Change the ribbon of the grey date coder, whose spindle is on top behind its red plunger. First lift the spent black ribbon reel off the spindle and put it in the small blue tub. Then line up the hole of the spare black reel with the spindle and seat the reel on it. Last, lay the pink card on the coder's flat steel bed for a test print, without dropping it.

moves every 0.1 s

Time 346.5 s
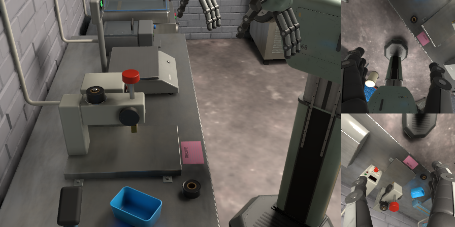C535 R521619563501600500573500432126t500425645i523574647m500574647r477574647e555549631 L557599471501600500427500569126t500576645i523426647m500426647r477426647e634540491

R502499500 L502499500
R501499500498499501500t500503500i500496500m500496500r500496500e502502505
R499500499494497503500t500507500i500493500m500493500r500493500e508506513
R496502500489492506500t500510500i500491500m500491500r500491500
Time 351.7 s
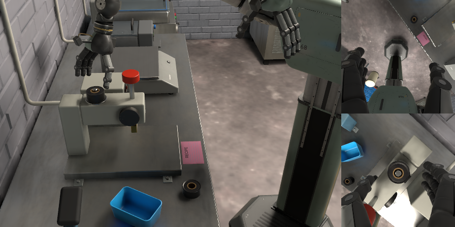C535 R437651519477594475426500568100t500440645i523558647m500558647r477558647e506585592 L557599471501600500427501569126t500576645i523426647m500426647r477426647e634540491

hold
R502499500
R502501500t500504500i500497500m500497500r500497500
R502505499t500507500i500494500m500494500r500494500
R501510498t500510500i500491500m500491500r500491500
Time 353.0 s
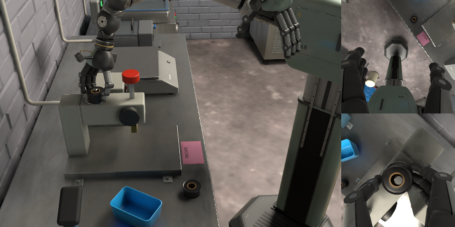C535 R437664518477594475426500568056t500459646i523533647m500534647r477533647e504590592 L557599471501600500427501569126t500576645i523426647m500426647r477426647e634540491

Rt500503500i500499500r500499500
Rt500506498i500497499m500494499r500496499
Rt500513497i500494498m500489498r500493498
Rt500518496i500491498m500486497r500490498
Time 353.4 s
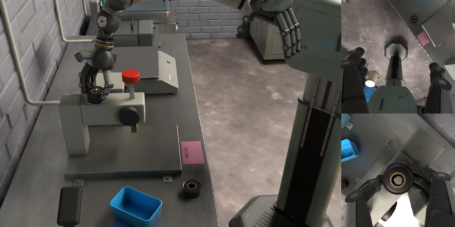C535 R437664518477594475426500568053t500463645i523529646m500534647r477531646e504590592 L557599471501600500427501569126t500576645i523426647m500426647r477426647e634540491

R502496500m500485497
R502490500t500519495i500491498m500482496r500489498
R502481500
R503474500i500492499
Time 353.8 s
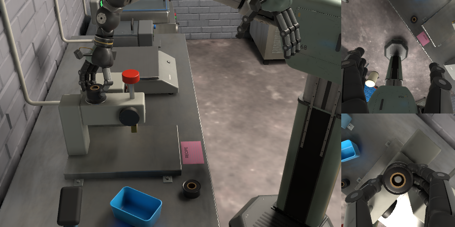C535 R437660518477594475426500568052t500464645i523527646m500534647r477528646e504589592 L557599471501600500427501569126t500576645i523426647m500426647r477426647e634540491

R504472497
R505473490500499500500
R508480478500497500500
R511491463500496500500
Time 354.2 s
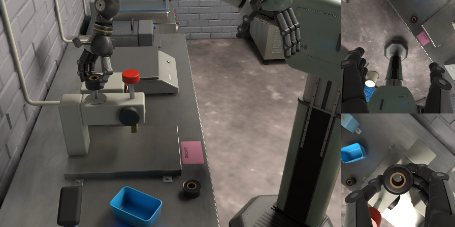C535 R438650513477594474425500566052t500464645i523526646m500534647r477528646e506584586 L557599472501600500427501569126t500576645i523426647m500426647r477426647e634540491

R515503455501494500500
R519511453501493500500
R522517456500492500500
R523522461499492500500
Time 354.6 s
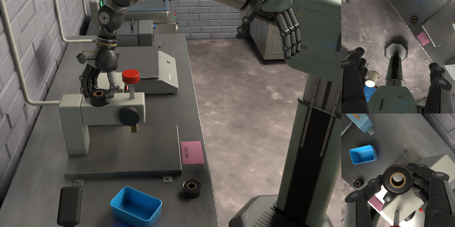C535 R445655493481594473419500558052t500464645i523526646m500534647r477528646e507585572 L557599471501600500427500569126t500576645i523426647m500426647r477426647e634540491

R523525464499492501500
R525528463500492501500
R524528463500492500500
R524527462500491500500
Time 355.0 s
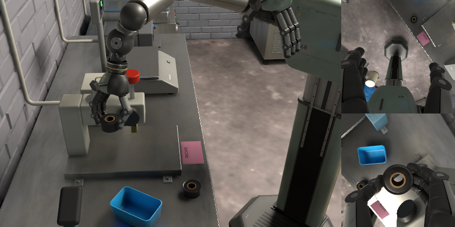C535 R455667477484594471412500548052t500464645i523526646m500534647r477528646e507591562 L557599472501600500427501569126t500576645i523426647m500426647r477426647e634540491

R524526463499491500500
R525527463499491500500
R523527464500492500500
R524528464500492501500
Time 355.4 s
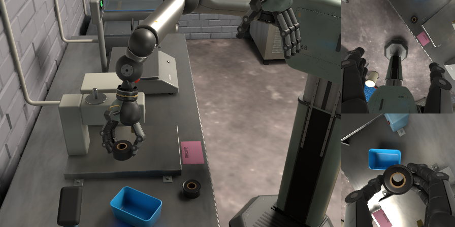C535 R465680460488594469407500536052t500464645i523526646m500534647r477528646e510598548 L557599471501600500427501569126t500576645i523426647m500426647r477426647e634540491

R522530466499493501500
R520535469499493500500
R516538477500494500500
R510538487
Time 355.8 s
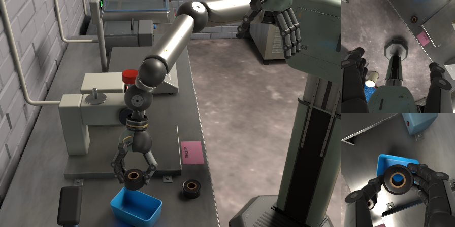C535 R473695447492594468403501526052t500464645i523526646m500534647r477528646e516608535 L557599471501600500427501569126t500576645i523426647m500426647r477426647e634540492

R505532495499499501500
R503523499t500519496i500492498r500492499
R502511501
R502502501500500500500
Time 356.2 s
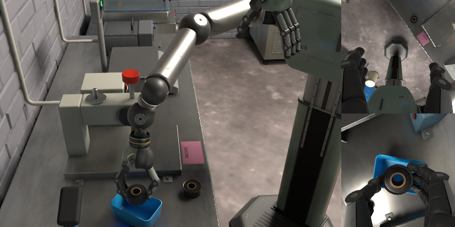C535 R474706445492594467403500525052t500464645i523526646m500534647r477528646e518615533 L557599471501600500427501569126t500576645i523426647m500426647r477426647e634540492

hold
hold
hold
hold
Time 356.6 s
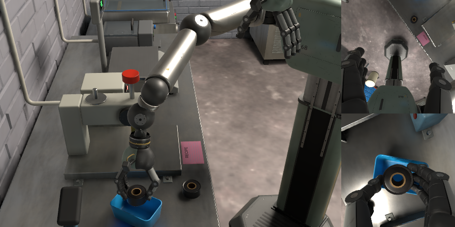C535 R474706445492594467403500525052t500464645i523526646m500534647r477528646e518615532 L557599471501600500427501569126t500576645i523426647m500426647r477426647e634540492

hold
R502498503
hold
hold
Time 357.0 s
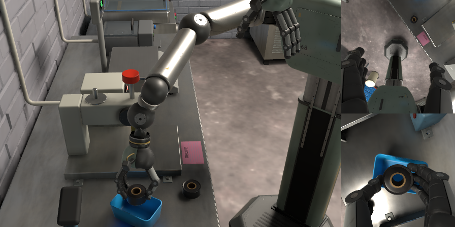C535 R474706445492594467403500525052t500464645i523526646m500534647r477528646e518615533 L557599471501600500427501569126t500576645i523426647m500426647r477426647e634540492

hold
R502504501
R503511502
R503519503500499501500
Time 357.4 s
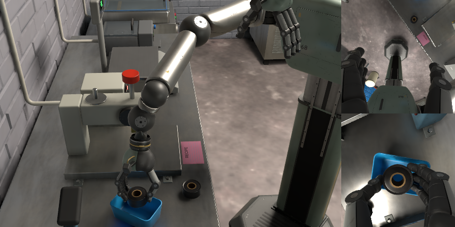C535 R474710446492594467403500525052t500464645i523526646m500534647r477528646e518617533 L557599471501600500427501569126t500576645i523426647m500426647r477426647e634540492

R502523502
R502525502
R502525501
R502520501
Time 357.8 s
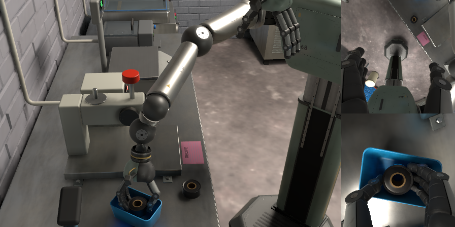C535 R474721446492594467403500524052t500464645i523526646m500534647r477528646e520624531 L557599471501600500427501569126t500576645i523426647m500426647r477426647e634540492

R502514501
R502506501
hold
hold
hold
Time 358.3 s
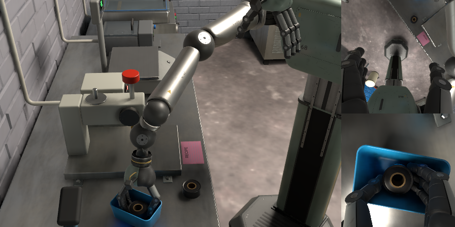C535 R474724446492594467403500524052t500464645i523526646m500534647r477528646e521627530 L557599471501600500427501569126t500576645i523426647m500426647r477426647e634540492

Rt500510499i500496499m500491499r500496500
Rt500499500i500499500m500499500r500499500
Ri500501500m500501500r500501500
hold
Rt500501500i500502500m500501500r500501500
Rt500499500m500501500r500502500
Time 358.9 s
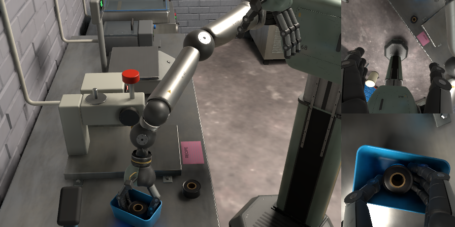C535 R474724446492594467403500524056t500461645i523528646m500535647r477529647e521627530 L557599471501600500427501569126t500576645i523426647m500426647r477426647e634540492

Rt500496500i500506500m500505500r500506500
Rt500491500i500512501m500508500r500513500
R502499502t500493500i500513501
Rt500496500i500509500m500503500
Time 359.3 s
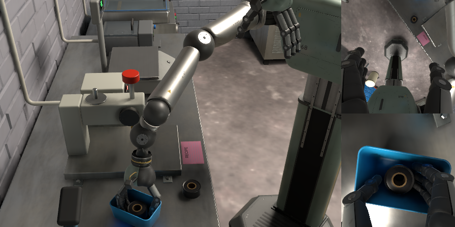C535 R474724446492594467403500524069t500455645i523538647m500542647r477539647e521627530 L557599471501600500427501569126t500576645i523426647m500426647r477426647e634540492

Rt500500499
Rt500501500
R502495501
R502490501
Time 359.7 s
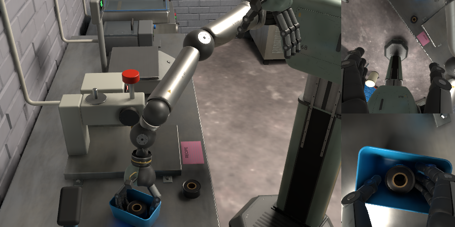C535 R474724446492594467403500524070t500455645i523542647m500543647r477542647e521627530 L557599471501600500427501569126t500576645i523426647m500426647r477426647e634540492

R502479501
R502466502
R506456504
R513455507500502499500
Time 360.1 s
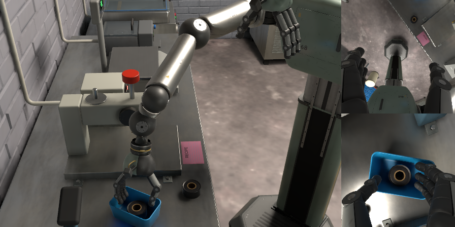C535 R474711446491594467403499524069t500455645i523542647m500543647r477542647e517617534 L557599471501600500427501569126t500576645i523426647m500426647r477426647e634540492

R524465513500504499500
R538483521501506500500
R546498526501507500500
R548501526500508500500
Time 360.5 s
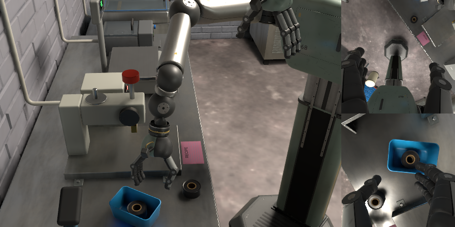C535 R488702454488594468405499532069t500455645i523542647m500543647r477542647e509606547 L557599471501600500427501569126t500576645i523426647m500426647r477426647e634540492

R548503525500508499500
R548503525500507499500
R545505524501507500500
R540507521501506500500
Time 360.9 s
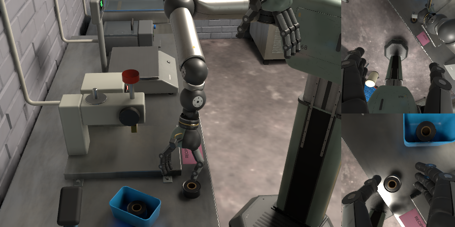C535 R508703465485594469410500543069t500455645i523542647m500543647r477542647e506606555 L557599471501600500427501569126t500576645i523426647m500426647r477426647e634540492

R529510515500504500500
R515513508500502499500
R506511503
hold
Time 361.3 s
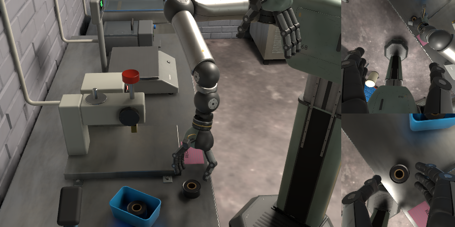C535 R516708470484594470412500547069t500455645i523542647m500543647r477542647e506608555 L557599471501600500427501569126t500576645i523426647m500426647r477426647e634540492

hold
hold
hold
hold
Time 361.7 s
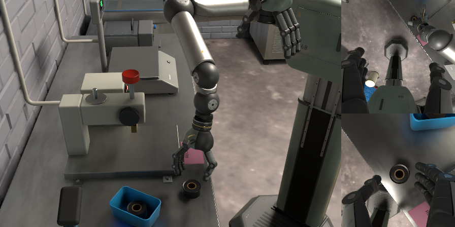C535 R516708470484594470412500547069t500455645i523542647m500543647r477542647e506608555 L557599471501600500427501569126t500576645i523426647m500426647r477426647e634540492

hold
R501500499
hold
hold
hold
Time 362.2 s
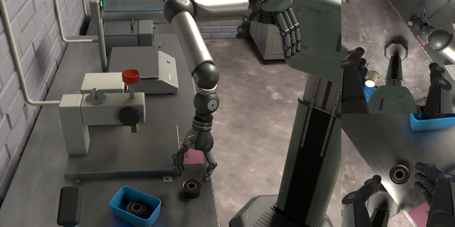C535 R516709469484594470412500547069t500455645i523542647m500543647r477542647e506608555 L557599471501600500427501569126t500576645i523426647m500426647r477426647e634540492

R501504500t500497500i500504500m500503500r500504500
R501510501
R501518502r500503500
R501524502500501501500
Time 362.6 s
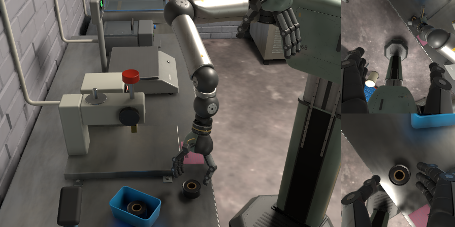C535 R516713470484594470412500547074t500453645i523545647m500545647r477546647e506611554 L557599471501600500427501569126t500576645i523426647m500426647r477426647e634540492

R501525501
R501522501500500500500
R501516500
R501512501
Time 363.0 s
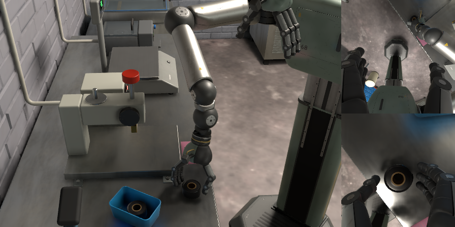C535 R516723470484594470412500547074t500453645i523546647m500545647r477546647e506617553 L557599471501600500427501569126t500576645i523426647m500426647r477426647e634540492

hold
R502501500
hold
hold
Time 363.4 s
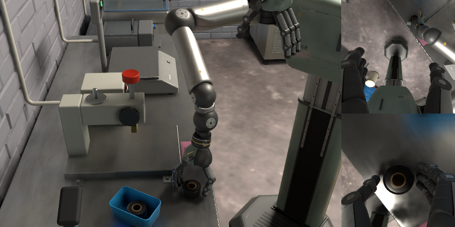C535 R516725470484594470412500547075t500453645i523546647m500545647r477546647e506618552 L557599471501600500427501569126t500576645i523426647m500426647r477426647e634540492

Rt500502500i500498500m500499500r500498500
Rt500505500i500495500m500495500r500495500
Rt500509500i500491500m500492500r500491500
Rt500511500i500489500m500490500r500489500
Rt500511500i500489500m500489500r500488500
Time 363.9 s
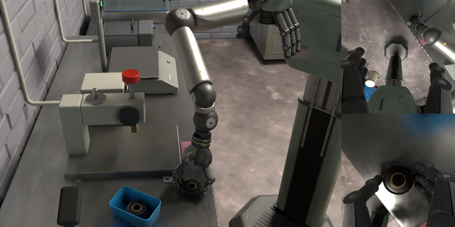C535 R516725470484594470412500547060t500460645i523538647m500538647r477540647e506618552 L557599471501600500427501569126t500576645i523426647m500426647r477426647e634540492

Rt500505500i500495500m500495500r500489500
Rt500499500i500495500m500500499r500495500
Rr500495500
Rt500508499m500495499r500499500
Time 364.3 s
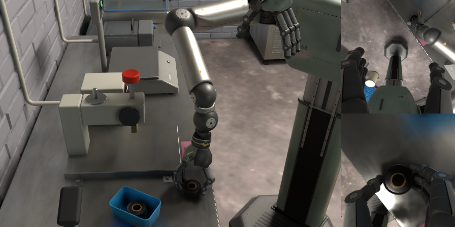C535 R516725470484594470412500547058t500462645i523530647m500537647r477532647e506618552 L557599471501600500427501569126t500576645i523426647m500426647r477426647e634540492

Rt500517497i500494499m500490499r500495499
Rt500522494i500491497m500487498r500492498
Rt500520495i500493498r500491498
Rt500520495i500493499m500484498r500489498
Ri500493499
hold
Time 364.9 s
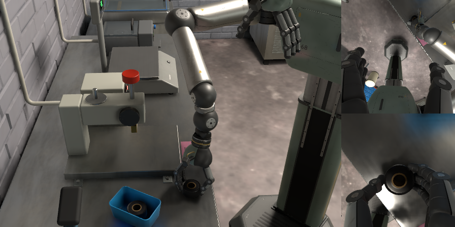C535 R516725470484594470412500547053t500466645i523527646m500537647r477532646e506618552 L557599471501600500427501569126t500576645i523426647m500426647r477426647e634540492

R501498500r500489498
R501493500
R501486500500501500500
R502472500500502500500
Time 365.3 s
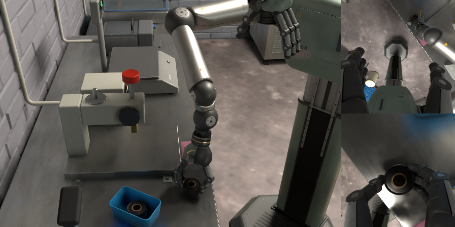C535 R516722470484594470412500548053t500466645i523527646m500537647r477532646e506617553 L557599471501600500427501569126t500576645i523426647m500426647r477426647e634540492

R501460501500502501500
R497452501500503501500e500472505
R492450503500503500500e500470508
R484452505500503500500
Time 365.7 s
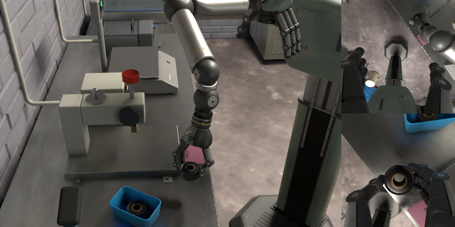C535 R514703470482594471414500551053t500466645i523527646m500537647r477532646e506605556 L557599471501600500427501569126t500576645i523426647m500426647r477426647e634540492

R475455507500504500500
R468460509500504500500
R463466511500504500500
R460468512500504500500
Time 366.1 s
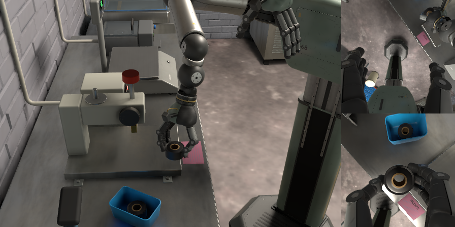C535 R500686474480594471417500556053t500466645i523527646m500537647r477532646e504597565 L557599471501600500427501569126t500576645i523426647m500426647r477426647e634540492

R460468512500503500500
R461469512500503500500
R460469512500504500500
R459468512500504501500
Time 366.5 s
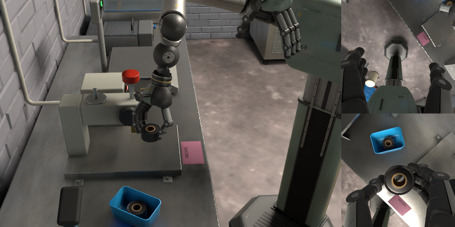C535 R481673480479594472420500560053t500466645i523527646m500537647r477532646e504593572 L557599471501600500427501569126t500576645i523426647m500426647r477426647e634540491

R460470512500503501500
R460469511500504500500
R460469512501504500500
R461470514501503501500
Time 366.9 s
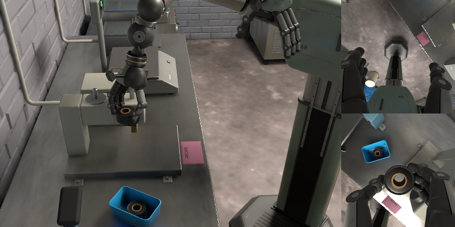C535 R463660485478594474424500565053t500466645i523527646m500537647r477532646e505588573 L557599471501600500427501569126t500576645i523426647m500426647r477426647e634540491

R461471518500503501500
R465476525500503501500
R468481534500503501500
R474488543e498497520
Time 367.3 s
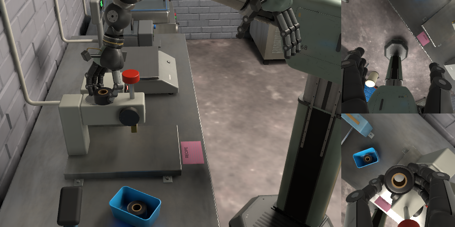C535 R446650495476594475426500568053t500466645i523527646m500537647r477532646e506585575 L557599471501600500427500569126t500576645i523426647m500426647r477426647e634540491

R480495546e498499527
R485498544
R488500539
R493504525
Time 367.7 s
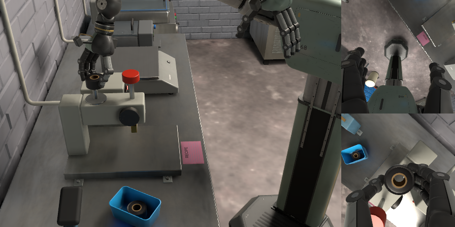C535 R438649515476594475427500568053t500466645i523527646m500537647r477532646e505586588 L557599472501600500427501569126t500576645i523426647m500426647r477426647e634540492

R498507512
R501506503
R502501500
hold
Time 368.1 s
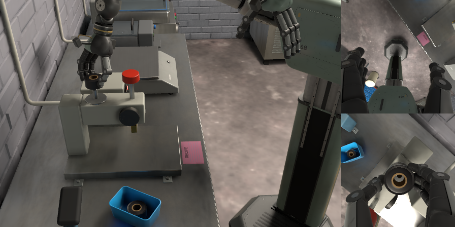C535 R437652517476594475427499568053t500466645i523527646m500537647r477532646e505587590 L557599471501600500427501569126t500576645i523426647m500426647r477426647e634540491

hold
hold
hold
hold
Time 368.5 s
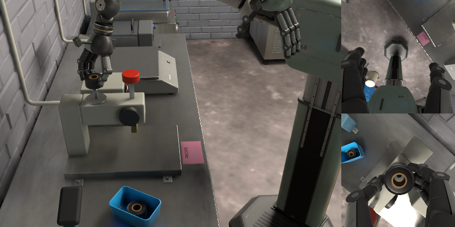C535 R437651518476594475427499568053t500466645i523527646m500537647r477532646e505587591 L557599471501600500427501569126t500576645i523426647m500426647r477426647e634540492

R503498500
hold
hold
hold
R501503500
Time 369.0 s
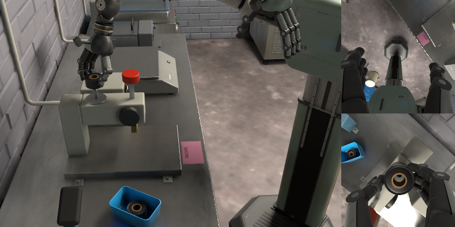C535 R437651518476594475427499568053t500466645i523527646m500537647r477532646e505587591 L557599471501600500427501569126t500576645i523426647m500426647r477426647e634540492

R501507500
R501509500
R501510500
R501512500
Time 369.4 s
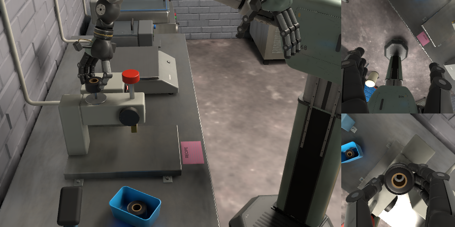C535 R437656518476594475427499568053t500466645i523527646m500537647r477532646e504589591 L557599471501600500427501569126t500576645i523426647m500426647r477426647e634540492

R502512500
R502512500
R502512500
R502511500
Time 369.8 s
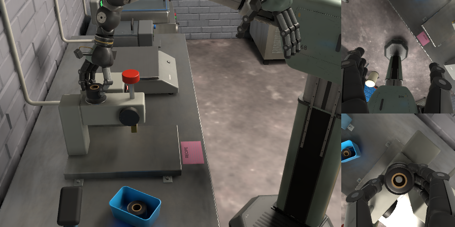C535 R437662517476594475427499568053t500466645i523527646m500537647r477532646e503592592 L557599471501600500427501569126t500576645i523426647m500426647r477426647e634540492

R502508500
R502504501
hold
hold
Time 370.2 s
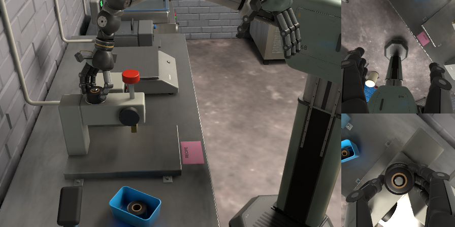C535 R437664517476594475427499568053t500466645i523527646m500537647r477532646e503593592 L557599471501600500427501569126t500576645i523426647m500426647r477426647e634540492

hold
R502500500t500514497i500495498m500488498r500491498
Rt500505500i500498500m500496500r500497500
Rt500499500i500501500m500501500r500501500
